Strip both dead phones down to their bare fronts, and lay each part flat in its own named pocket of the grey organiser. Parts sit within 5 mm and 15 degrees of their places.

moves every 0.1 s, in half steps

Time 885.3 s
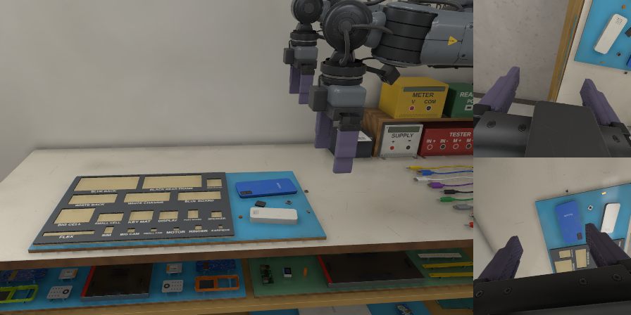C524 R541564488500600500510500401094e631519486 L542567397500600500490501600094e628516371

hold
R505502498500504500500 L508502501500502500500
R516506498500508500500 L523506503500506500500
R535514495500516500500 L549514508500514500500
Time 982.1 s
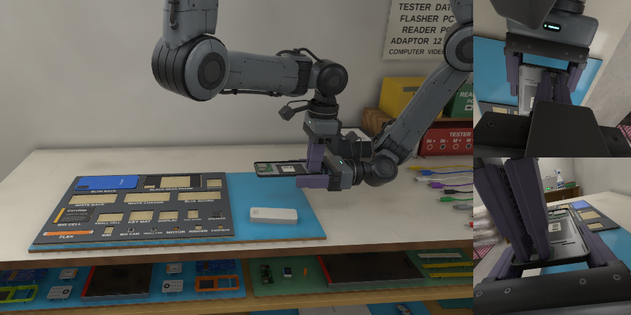C524 R535601452401500489489500599077e621524451 L546598450494600499510500401008e483528396

L500486500
L501480498
L496476498
L479482498
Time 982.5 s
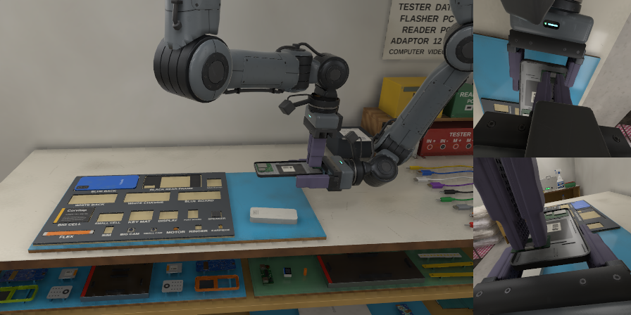C524 R535601452401500489489500599077e621524451 L546594450495600499510500401008e484528393

L459492494
L431500488
L411502484
L399502481
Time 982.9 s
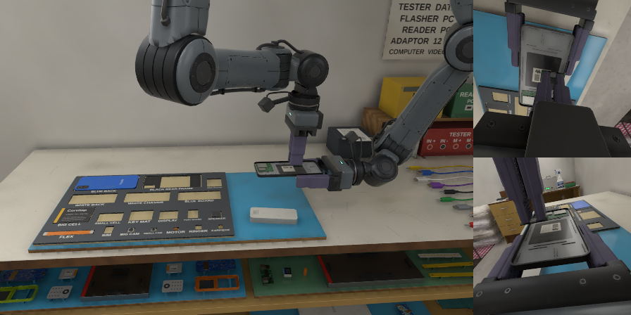C524 R535601452401500489489500599077e621524451 L532593448495600499511500401008e478526384

L397504482
L397508482
L399514483
L405530483
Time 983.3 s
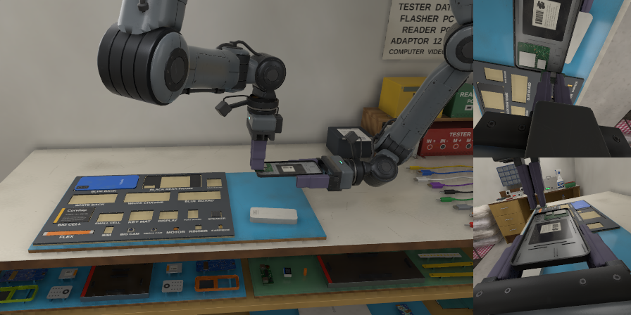C524 R535601452401500489489500599077e621524451 L512594444495600499510499401008e470523372

L410546486
L412556487502502501500
L416562488
L417564486
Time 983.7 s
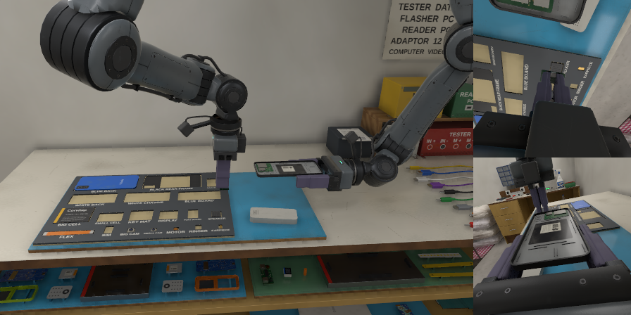C524 R534601452401500489489500599077e621524451 L490607440494600499510500400008e453517373

L423562487
L436554488
L451544492
L472530495
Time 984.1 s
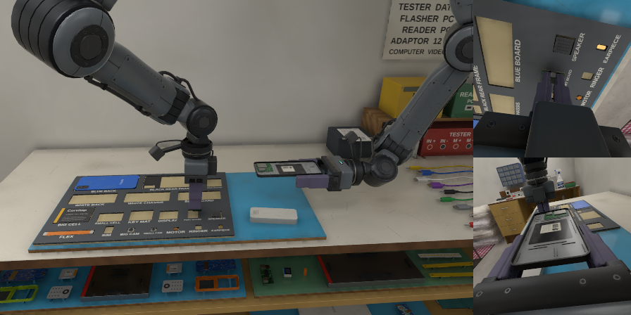C524 R534601452401500489489500599077e621524451 L476619438495600499510500400008e446513374

L490518498
L498508499
hold
hold
L501500498
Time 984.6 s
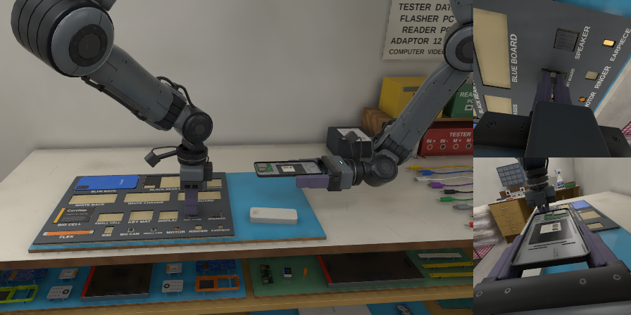C524 R535601452401500489489500599077e621524451 L474621438495600499510500400008e445513375

L501502498
L501506498
L500506500500500500506
L500504500
